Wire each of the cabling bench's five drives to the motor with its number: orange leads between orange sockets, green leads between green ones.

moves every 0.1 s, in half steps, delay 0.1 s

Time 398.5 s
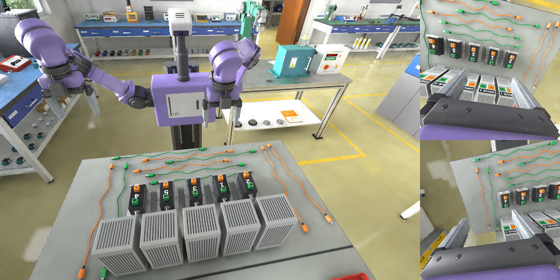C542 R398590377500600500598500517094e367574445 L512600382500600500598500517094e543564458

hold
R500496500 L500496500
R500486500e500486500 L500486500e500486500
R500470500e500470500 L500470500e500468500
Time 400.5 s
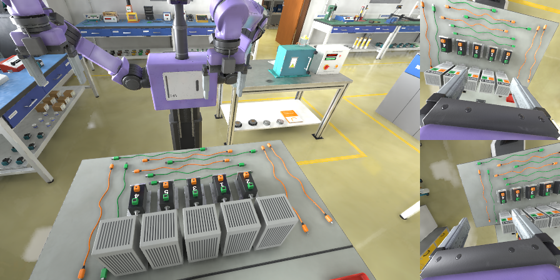C542 R398562377500600500598500517094e367546445 L512572382500600500598500517094e543536458

R502498501500500500460 L502500501500500500460
R510506494492490502460 L504502502503502499460
R525516486478476504460 L506508506508506498460
R537524477466464505474 L510512507513510498470
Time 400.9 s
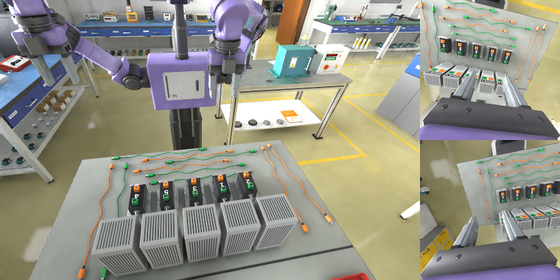C542 R399563377499600498598501520044e367547444 L513573382500600501599500517054e543536458

R545524472458458503500 L511516508515514497500
R545522470456456502500e457558484 L511516508515514497500
R545520472456454502500e458560485 L511516508514514496500
R543518471457454500500 L510516510514514496500
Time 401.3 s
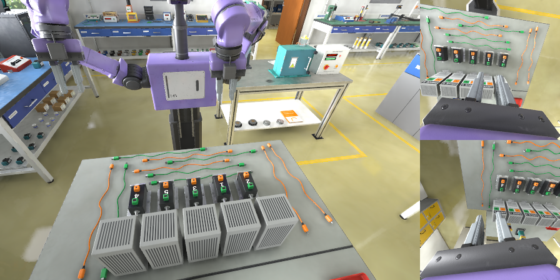C542 R406567372501596473590511543029e360555442 L515575384503600509600497509029e543538456

R543518471457452500500 L510518510512514495500
R545520470456452502500 L512518511512516495500
R547522471456452502500 L513518509511516497500
R549524472457454504500 L513518509511516497500
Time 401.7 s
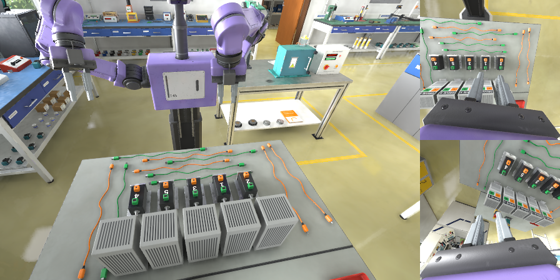C542 R414571366511586450574527562029e353564441 L517579385507598516600493499029e543539454

R552526471457454504500 L513520509512514495500
R552528471457454504500 L513520509512516495500
R553528472457452504500 L513522509512516495500
R555528473457452504500 L513522509511516497500
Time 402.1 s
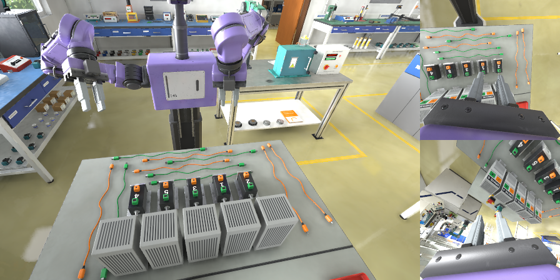C542 R423575361525571434554546571029e349573441 L519582387511597522599491489029e543540452

R559530475456454506500 L513522509511516497500
R560530477456456506500 L515522510511518497500
R562530481455456503500 L515524510512518495500
R560530485453456502500 L513526509512518495500
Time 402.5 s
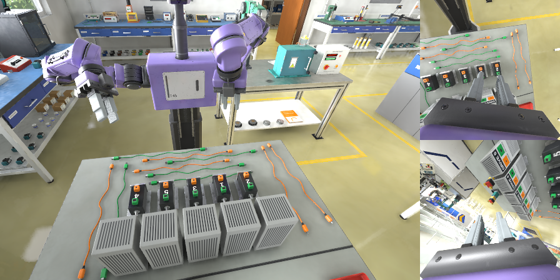C542 R433580357543554427532567568029e346580442 L521586389516595527597490478029e544541451

R558530488452456501500 L513526509512518495500
R557530492452458501500 L513526509511518497500
R556530496451460499500 L515526510511518497500e515512492
R554528501449460498500 L515528510511518497500
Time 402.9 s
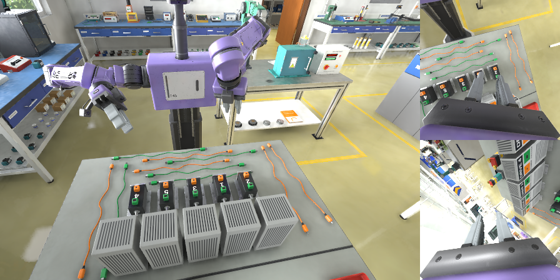C542 R444585355561533428515584552029e344586443 L524591390522592532594490467029e545542450

R551530507449462498500 L515532510511518497500
R544528510449462498500 L513532509509518496500
R539530516448464495500 L513532509509518496500
R534528521446464494500 L513532509511520497500
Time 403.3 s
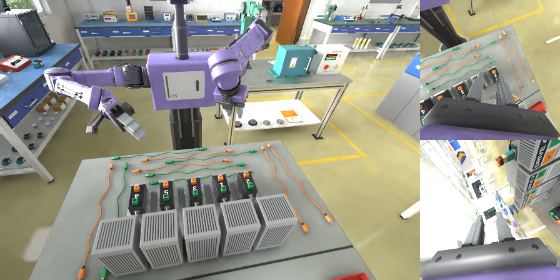C542 R453590356578511438507596526029e344590442 L526596392527590535589490456029e548544448

R531530528446466494500e508494486 L513532509511520497500
R527532535446466496500e509496482 L513532509510518498500
R524534540446466496500 L513534509508518498500
R519538544445466498500 L513534509508518498500
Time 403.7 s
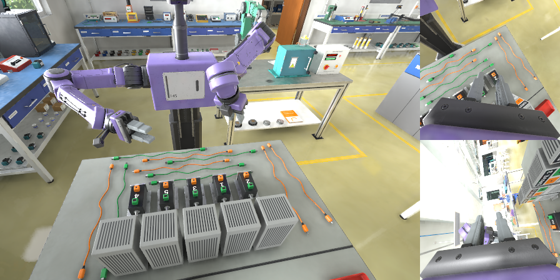C542 R458596361589491455508600495029e345590439 L529602393533587537583492445029e550546447

R515542549446466499500 L513534509508518498500e522518489
R510544553446466499500 L511534508508518498500
R508546557446466499500 L511536508506518497500
R507548558445466498500 L511536508505516498500
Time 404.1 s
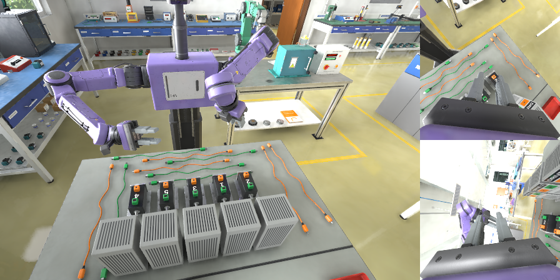C542 R460603369596479480513593464029e348591435 L531608395539584537576493436029e553549445

R505548559445466498500 L511536508505516498500
R503550558446466499500 L511536508505516498500
R501552557446466499500 L511536508505516498500
R499554558446466499500 L510534510505516498500
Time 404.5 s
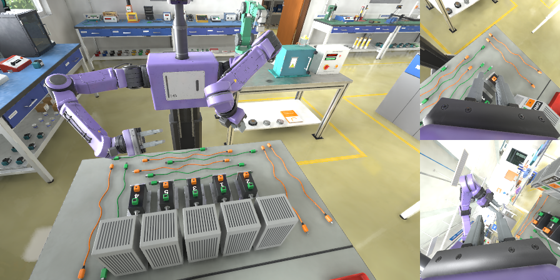C542 R461612379597476507523576439029e351593429 L533615396543583536569495428029e556552444

R497554557447466497500 L509536509504516500500e523526492
R494552554447464497500 L509536509504516500500e524528493
R493552551446464494500 L509536509504516500500e523528492
R493552546446464494500 L511536508504514500500
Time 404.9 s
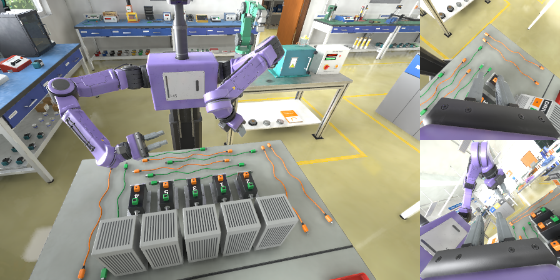C542 R460622389592481534539553425029e356594424 L534621398547581534562496421029e560556443

R493552544447464492500 L510536507503514499500
R492552541450462492500 L509536509503514499500
R491550538451462490500 L509536509502516501500
R492548536451462490500 L509538509502516501500
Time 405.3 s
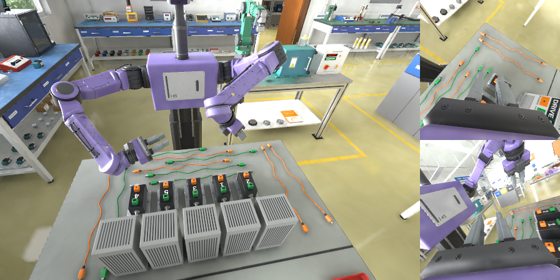C542 R459631397581492558558526423029e362595418 L536628399551581531555498416029e564560441

R492546532452460488500 L509538509502514501500
R494536524462468491500 L508530506502510501500
L504518505500506500500
R498508504
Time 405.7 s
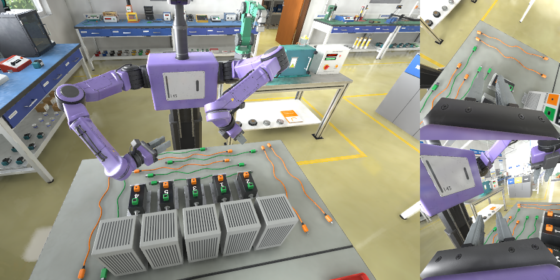C542 R458638402566505575575502434029e368595413 L538634401552581528548499412029e567565441

hold
hold
R499502502498498499500 L500502500
R498514508485486494500 L504512502502506501500e511516497
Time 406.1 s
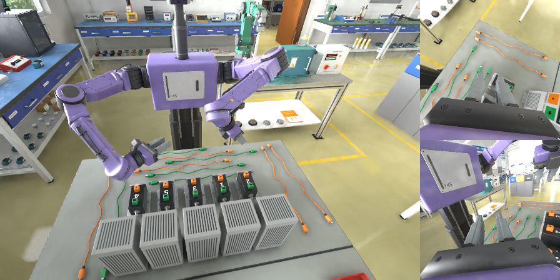C542 R457639402565506576576501435029e369595412 L538634401553581527547499412029e567565441

R495528513469472490500e525508484 L506526506502510501500
R495538518459460487500 L509536509502514501500
R493542517457456486500 L510540510502514501500
R493542517458454485500 L508538511502514501500
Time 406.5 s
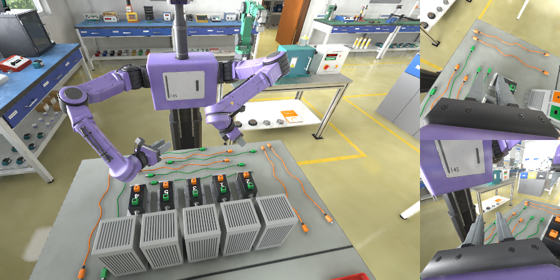C542 R457644404552517584585485450029e373596410 L539639402554581525542500409029e570569440

R493542512461452484500 L508538511499514502500
R493540510463450485500 L506538510499514502500
R494538508463450485500 L508540511499514502500
R492538507465450486500 L509542509502514501500e519538499
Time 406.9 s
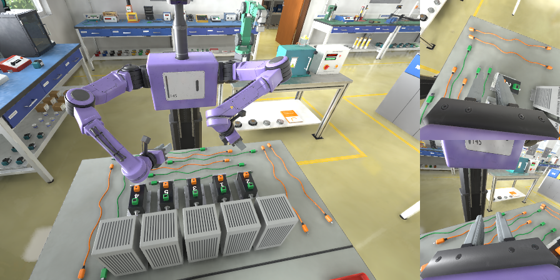C542 R455651407529533590593468482029e381596406 L540646404555581520534500406029e573573440

R493538505466448487500 L509540509502514501500
R492538502468446488500e542504486 L506540510501514503500
R492540498470446489500e538508488 L506540510499514502500
R490540497472444489500 L506540510499514502500
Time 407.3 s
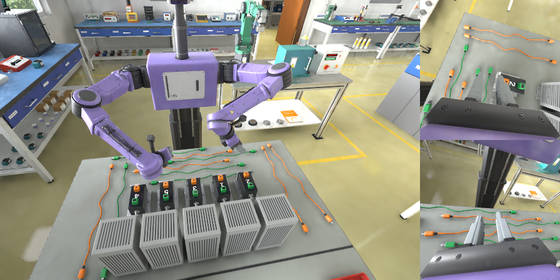C542 R454658407503550586590460520029e388595403 L541653405556581516525501403029e576580440

R489538494473444490500 L507540508500514500500
R489538492472442492500 L507540508500514500500
R488538489474442493500 L507542508499514502500
R487538486475442496500e528510494 L507540508499512502500
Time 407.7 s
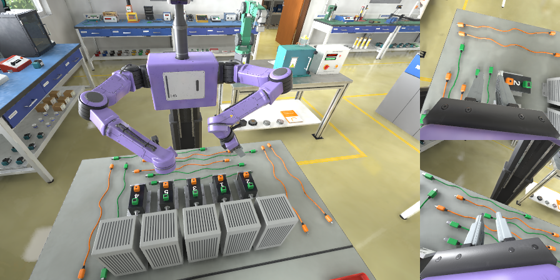C542 R452665406479564574574462555029e395596402 L543660407557581511517501401029e579585441

R488538484475442496500 L507540508501512503500
R487538482477442497500 L505540507502512501500e514536508
R488540480477442497500 L506540506500512500500
R490538476477440497500 L506540506500512500500
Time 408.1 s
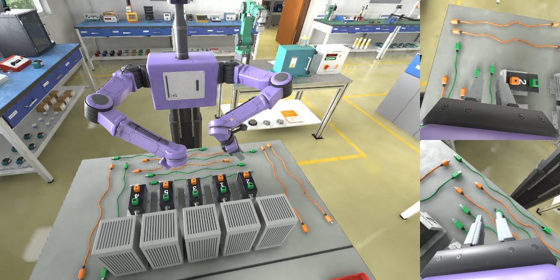C542 R450672403458574552548470582029e400598401 L544668408557582507510502400029e581591442

R491536475477440497500 L507540504500512500500
R492534473478440499500e506524501 L507542504500514500500
R492534473478440499500e502520501 L507542504500512500500e510534507
R493534471479440498500e496530503 L506542501497512501500
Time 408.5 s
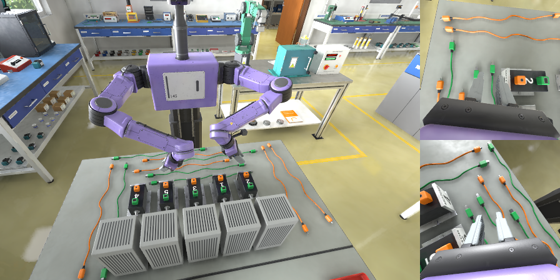C542 R448678399445580523514482597029e402601400 L545675409557582502502502400029e582596443

R493534471480442496500e486532504 L507544499497512501500
R493528474481444497500e477532506 L506540497498512499500
R493524478483448498500e478532507 L505538496498510499500
R493518483486458497500 L505532496498508499500
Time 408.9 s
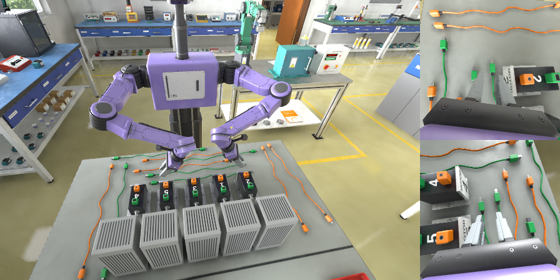C542 R447684394443582493479494598029e401607401 L546682409557582498495501400029e583602444

R495514488490468497500 L505526496498506499500
R497508494494480499500 L504516497500504500500
hold
hold
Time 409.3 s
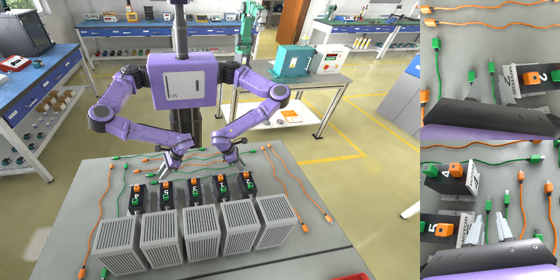C542 R446687392447582478461500592029e397610402 L547687408558582495491501400029e583605444

hold
R482514491495498509500 L514512496497502489500
R466528482491498520500 L528526494496502478500
R458538477489498526500 L540536494497502471500
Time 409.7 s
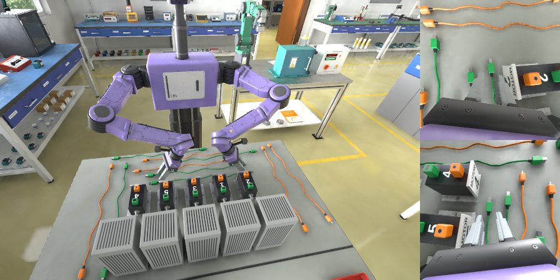C542 R444688391445580476460500592029e397610402 L548688408560580494491500400029e583606444

R461536479488500527500e527520501 L540536494497500471500
R469528486490500522500 L533528497499500477500
R478518490494500515500 L523520499498500483500e485516490
R488508496496498507500 Le493512496
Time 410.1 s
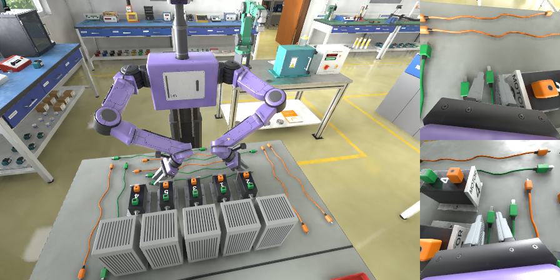C542 R438694388433569471460500592029e402613402 L555694407572569493490500400029e578609440

R496504500498500504500
hold
R500500500
hold
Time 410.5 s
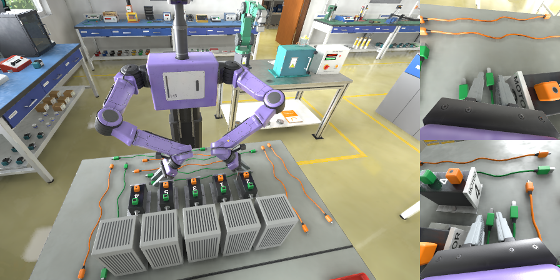C542 R437695387432567470460500592029e403614402 L556695407574567493490500400029e578610440

R500500500500500500471 L500500500500500500471
hold
R500500500
hold
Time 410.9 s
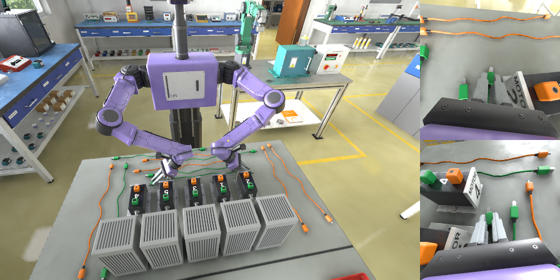C542 R437695387432567470460500592015e403614402 L556695407574567493490500400015e578610440

hold
hold
R499478502498496495500 L499476502499500502500
R500454504497490489500 L497452505499502506500
R503428506493482478500e436458502 L494426511499502515500e541456533
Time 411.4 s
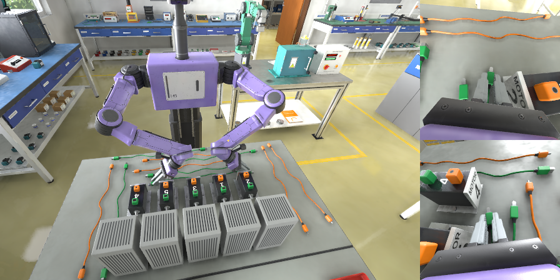C542 R437694387432567470459500591015e402614402 L556694407574567493490500400015e578609440

R509416509490474468500 L492412514498500524500e556454552
R519406503486468458500 L493402512497498530500
R532400492483466455500 L496396507497498535500
R543398480481466454500e407480534 L499392497496496537500e554454581
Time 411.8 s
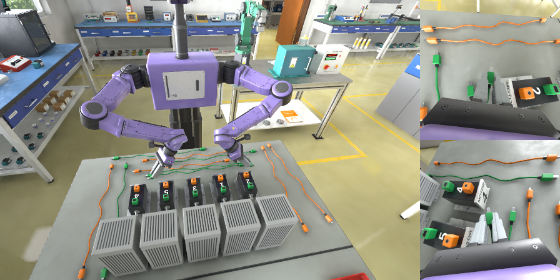C542 R439680388451576458448513584015e389606404 L555679408564576491490497401015e587601448

R552394466481466454500e415486536 L503388490498496538500e548462580
R559392457480466453500e426486537 L507388483499496540500e538466577
R566392449480464453500e438486535 L508390477496496541500e532472571
R573396444481462454500e449488532 L508396472495496543500e525482563
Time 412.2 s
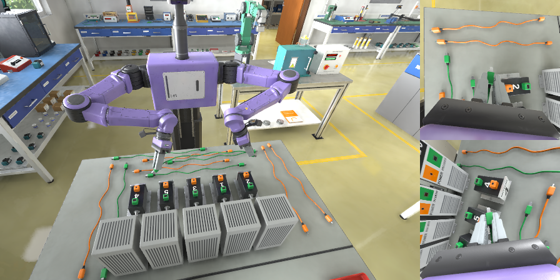C542 R447662384484580442440538570015e374603410 L555660407545589491493494400015e596594462

R580402438483460455500e461492527 L507406470495496543500
R586410432485458456500e468498522 L507418465495496543500
R590422428487458457500 L505432464495496543500
R591438426489456456500 L502448462495496543500
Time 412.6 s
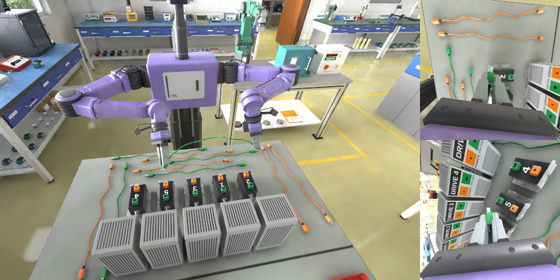C542 R461644373519574435439561551015e366601414 L556643402521597489498490401015e599591472

R591456426493454458500 L500464462497498544500
R589480427496454457500 L499484459499498545500
R589504430498454456500 L498500456499498545500
R591532435502456454500e534546482 L497522451502496544500
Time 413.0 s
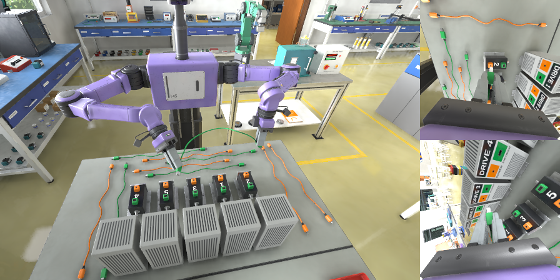C542 R477636361553562442445577532015e366602414 L556635396494599488502488401015e600591475

R594554443503460452500e549552476 L493538449503494542500
R589564457500472453500e558558476 L492550451503494540500
R585568468497480455500e566548474 L490556454503494538500
R578564480494488460500 L490558459503496533500
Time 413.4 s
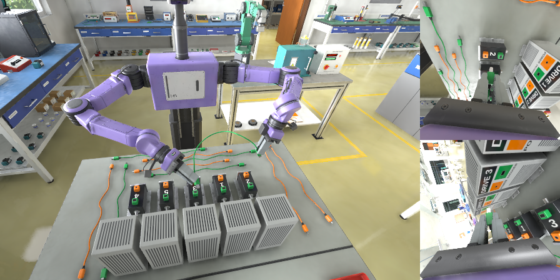C542 R493642351580543459462590521015e374610410 L555641387469594489508491401015e600594472

R568556487492498468500 L491554466501496528500
R558548490488506476500 L492550468500496525500
R552546491489510478500 L490548472501496523500
R551540493486516479500 L489550474501496523500
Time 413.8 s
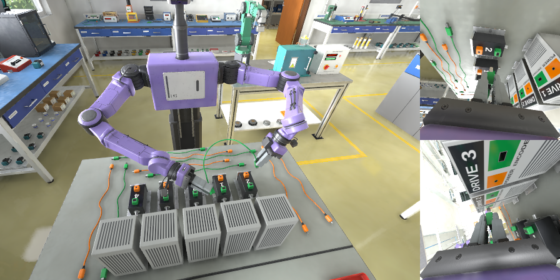C542 R506652348589524461481597514015e385622409 L554650380452587490512495401015e598598468

R549536492484524480500 L491552475501494523500
R541536490484530483500 L494554477500494525500
R525530486485534485500 L497548485502496522500
R513524484489530487500 L498542492502496517500e491532486
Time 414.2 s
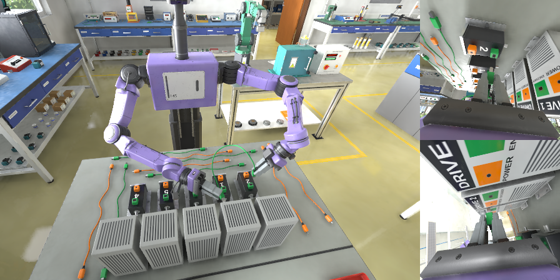C542 R515657347586508450494600505015e398648421 L552659375440579489515498401015e597603464

R505518478493520492500 L497540496502498510500
R503512477498512495500 L498538499
R503506481499504497500 L498526499
hold
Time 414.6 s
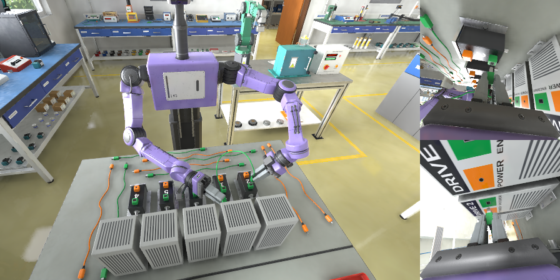C542 R517659343579500438500600500015e410658432 L552667374434574489516500401015e595608462

R503500499500500500500
hold
hold
hold
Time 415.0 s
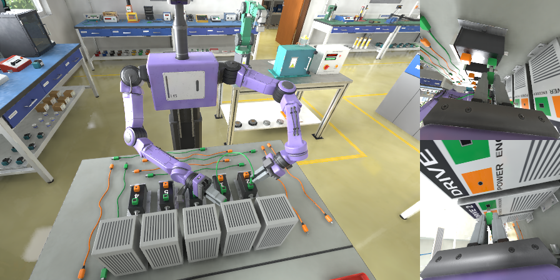C542 R517660342578500438500600500015e411658431 L552669374434574489516500401015e595608462

R500500496 L500502500
R501500489 L500504500
R501500485 L498510499
R502500483 L498514499
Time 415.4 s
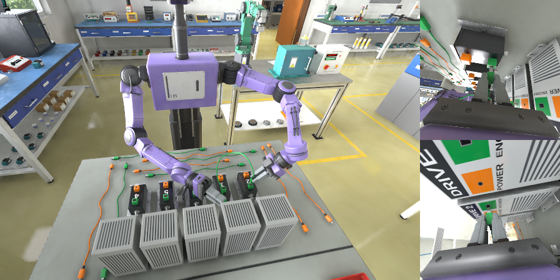C542 R517660341578500438500600500015e411658431 L552669374434574489516500401015e595608462

R503502481500502500500 L499518497
R503502481 L500518496499500497500
R504504484 L500516496
hold
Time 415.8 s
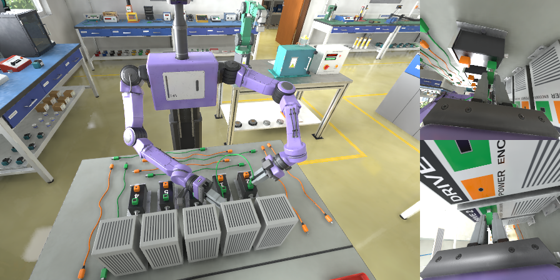C542 R518660339578499437501600500015e412656428 L552671374434574489516500401015e594609461

hold
hold
R504504484502502501500 L503518495501498498500
R507506474502504501500 L502526492502498496500
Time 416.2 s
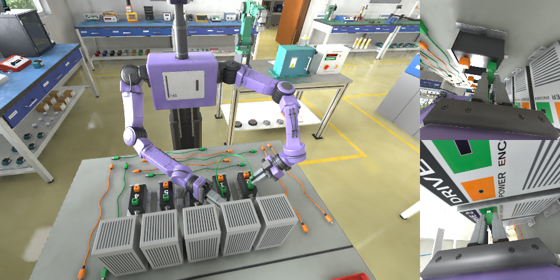C542 R518660338578499437501600500015e412655427 L551672374434575489516500401015e594609460

R507506474 L502528492
R506508480 L502524492
hold
R506508480
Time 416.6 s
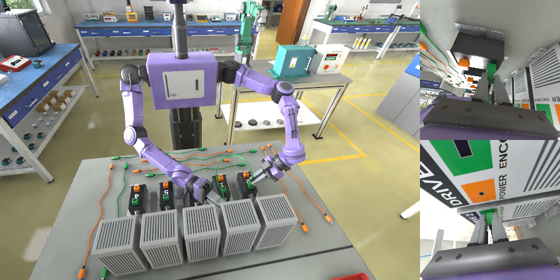C542 R518660337578500437500600500015e414654426 L552673374435575488517500401015e594610460

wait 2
R503506490 L501510494501500498500
R502504501500500500500 L502498496
R501504503 L502496496
hold
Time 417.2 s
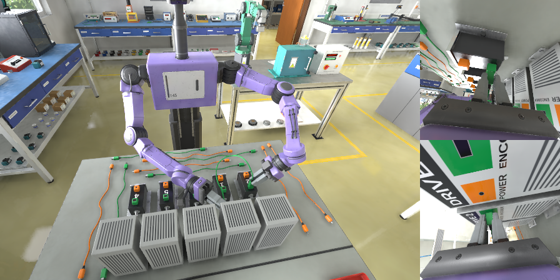C542 R518660337577499437501600500015e413655427 L552673374434575489516500401015e594610460

hold
hold
R501504503502500501512 L502496496499500502512
hold
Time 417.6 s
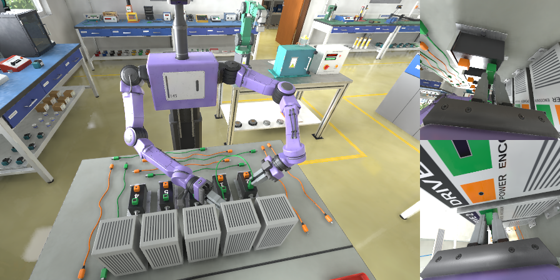C542 R518660337577499437501600499015e413655427 L551673374435575490516501401015e594609460

hold
hold
hold
hold
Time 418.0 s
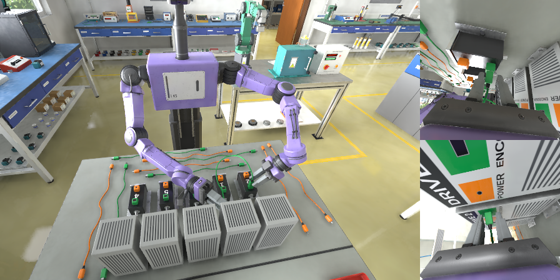C542 R518660337577500437501600500027e413655428 L552672373434575489516500401027e594609460

hold
R478500516 L517480502
R459496530501498503500 L533462506
R450476535508492511500 L539448507501500494500
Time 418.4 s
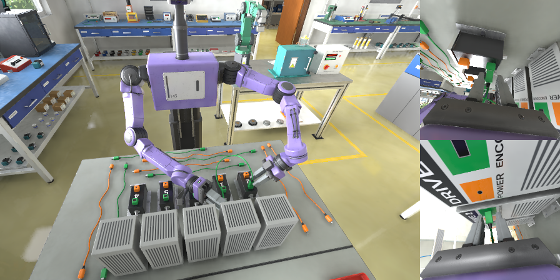C542 R517660338578500437500600500027e412656429 L553671374434575489516500401027e594609460

R455446528516486520500e437490491 L531450510501500489500
R465408522520482526500e434458458 L521448511500500484500
R470380523519482528500e425418424 L514448512499498481500
R472362528514484530500e416380403 L508446515498496478500
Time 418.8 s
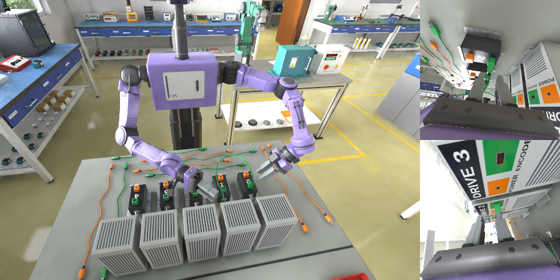C542 R509650343581515444488599509027e402656429 L559661375440579489517499401027e596604463

R468362539515488531500e417362408 L502444517498496478500
R457370554516492534500 L497438519498496478500
R447384569521496538500 L495434518498496478500e506478519
R437412584525504543500e469428472 L493430517500496475500e504478514
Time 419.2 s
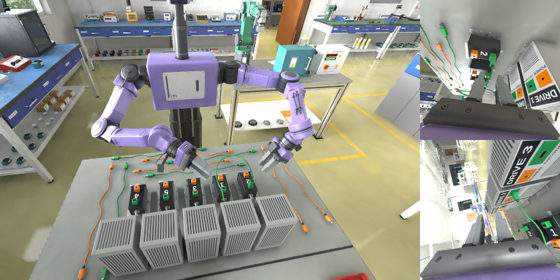C542 R503626351580535451470594516027e388635414 L559651378451586487519495402027e599599468

R428442593529514547500e467406473 L493428517502496474500
R422480595531522548500e467410480 L495430518503498472500
R418510590530530545500e469412486 L495434522506500472500
R417538587529534543500e476434494 L495442531507502470500
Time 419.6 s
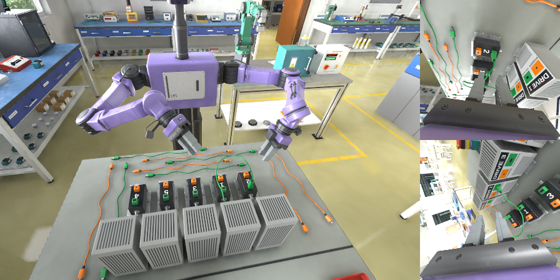C542 R490618367563562453448578535027e381619409 L558639381466593486520493402027e599595470

R418556586528538542500e487444495 L495450540508502468500
R416570585527540544500e491450495 L494464554510502464500
R415578584524540544500e496452495 L493478564509500462500
R411586582523540546500e496456495 L486502577509500457500
